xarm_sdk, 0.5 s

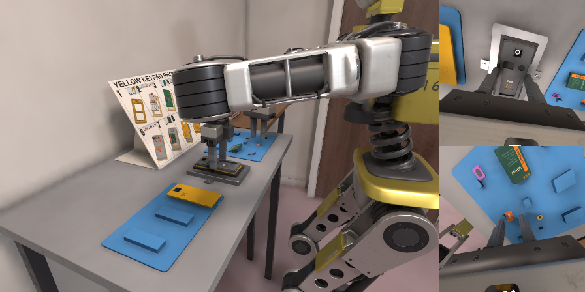R 335 -154 35, 0 1 -100, 92 -40 0, 30. L 401 87 35, 0 0 -100, -8 -100 0, 55. Base. Camera 157 700 362, 33 -86 -39, -93 -35 -2
right.set_servo_cartesian([334.9, -154.5, 34.9, -179.8, -0.3, 66.3])
right.set_gripper_position(233)
left.set_servo_cartesian([401.3, 86.8, 35.1, 179.9, -0.2, -4.7])
left.set_gripper_position(424)
base.move(0.0, 0.0, 0.0)

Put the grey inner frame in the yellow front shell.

left.set_servo_cartesian([401.2, 87.0, 34.3, 179.9, -0.2, -4.2])
left.set_gripper_position(540)
base.move(-0.2, 0.0, 0.0)
